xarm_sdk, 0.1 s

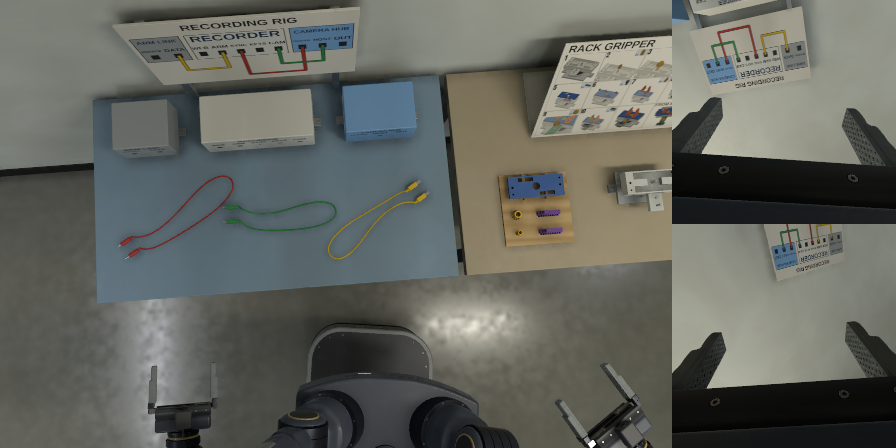R 236 -348 385, 79 60 -7, -59 79 14, 110. L 205 461 280, 99 10 -7, -8 96 27, 110. Base. Camera 415 144 1378, 11 1 -99, 6 -100 0
right.set_servo_cartesian([235.6, -347.7, 384.9, 116.4, 81.2, 153.4])
right.set_gripper_position(850)
left.set_servo_cartesian([204.8, 461.4, 279.7, 104.1, 73.7, 109.2])
left.set_gripper_position(850)
base.move(0.0, 0.0, 0.0)

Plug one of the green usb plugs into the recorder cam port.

right.set_servo_cartesian([236.6, -346.4, 384.9, 117.1, 81.2, 154.1])
left.set_servo_cartesian([205.6, 462.4, 278.9, 104.4, 73.7, 109.4])
base.move(25.5, 49.0, 2.0)
